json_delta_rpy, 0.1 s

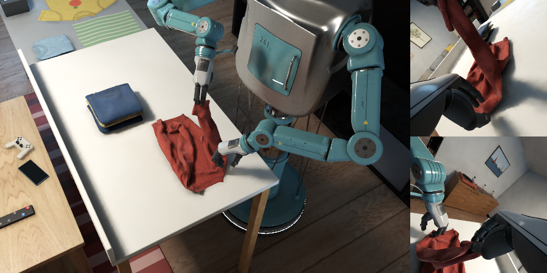R 390 -50 244, 14 10 -98, 82 55 17, 0, tips 15 43 123, 21 55 125, 5 54 124. L 392 90 50, 0 0 -100, -63 77 0, 24, tips 15 -28 124, 21 -66 126, 4 -66 126. Base. Camera 1027 643 1171, -45 -47 -76, -75 66 3

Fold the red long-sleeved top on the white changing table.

{"left": {"position": {"x": 0.6, "y": -2.5, "z": -7.7}, "rotation": {"roll": 0.0, "pitch": 0.1, "yaw": -0.2}}}
